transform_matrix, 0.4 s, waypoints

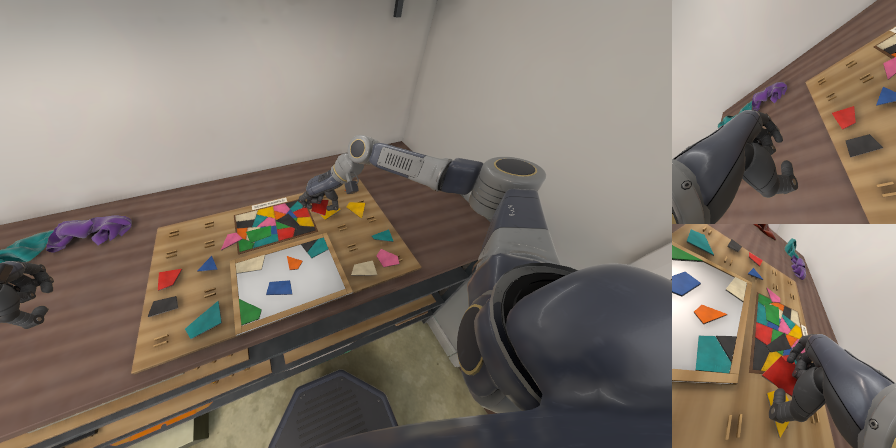R 586 -142 910, 1 5 -100, 39 92 5, 27, tips 16 18 107, 16 76 107, 6 44 73, -10 40 65, -21 39 58. L 432 417 1010, -1 0 -100, -98 -19 1, 18, tips 16 -23 106, 17 -70 107, 6 -44 74, -10 -40 66, -21 -39 60. Base. Camera 106 -25 1416, 61 -22 -76, -34 -94 0
right matrix: -0.919 0.394 0.006 0.586 0.394 0.918 0.048 -0.142 0.014 0.046 -0.999 0.910; gripper: 0.027; thumb: 0.016 0.018 0.107; index: 0.016 0.076 0.107; middle: 0.006 0.044 0.073; ring: -0.010 0.040 0.065; little: -0.021 0.039 0.058
left matrix: 0.194 -0.981 -0.006 0.432 -0.981 -0.194 -0.001 0.417 0.000 0.006 -1.000 1.010; gripper: 0.018; thumb: 0.016 -0.023 0.106; index: 0.017 -0.070 0.107; middle: 0.006 -0.044 0.074; ring: -0.010 -0.040 0.066; little: -0.021 -0.039 0.060
base: 0.000 0.000 0.000

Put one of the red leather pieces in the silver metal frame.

right matrix: -0.977 -0.213 -0.001 0.511 -0.213 0.975 0.059 -0.106 -0.012 0.058 -0.998 0.908; gripper: 0.026; thumb: 0.016 0.018 0.106; index: 0.016 0.075 0.107
left matrix: 0.194 -0.981 -0.005 0.432 -0.981 -0.194 -0.001 0.416 0.000 0.006 -1.000 1.010; middle: 0.006 -0.044 0.073
